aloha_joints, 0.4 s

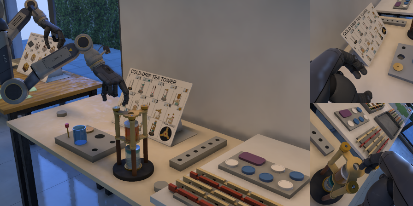R joints 59 22 -38 99 -13 -89 42, 433 -472 292, 0 -1 -100, 41 -91 1, 78, tips 15 0 124, 23 93 125, 6 93 125, -10 40 66, -22 40 59. L joints 26 33 -14 98 54 -107 -13, 463 158 396, -24 -35 -91, -82 58 0, 32, tips 15 -24 124, 24 -70 125, 6 -70 125, -10 -40 66, -21 -39 60. Torso joints 735. Base. Camera -240 -1643 772, 56 76 -35, 80 -60 -2
[0.458, 0.569, -0.244, 1.709, 0.934, -1.874, -0.226, 0.33, 0.015, -0.024, 0.124, 0.024, -0.070, 0.125, 0.006, -0.070, 0.125, -0.010, -0.040, 0.066, -0.021, -0.039, 0.060, 1.035, 0.381, -0.655, 1.726, -0.220, -1.554, 0.739, 0.81, 0.015, 0.000, 0.124, 0.023, 0.093, 0.125, 0.006, 0.093, 0.125, -0.010, 0.040, 0.066, -0.022, 0.040, 0.059, 0.735, 0.000, 0.000, 0.000]

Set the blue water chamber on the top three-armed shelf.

[0.458, 0.569, -0.244, 1.710, 0.934, -1.874, -0.226, 0.33, 0.015, -0.024, 0.124, 0.024, -0.071, 0.125, 0.006, -0.070, 0.125, -0.010, -0.040, 0.065, -0.021, -0.039, 0.060, 1.042, 0.154, -0.717, 1.907, -0.261, -1.481, 0.575, 0.81, 0.015, 0.001, 0.124, 0.023, 0.093, 0.125, 0.006, 0.093, 0.125, -0.010, 0.040, 0.066, -0.022, 0.040, 0.059, 0.735, 0.000, 0.000, 0.000]
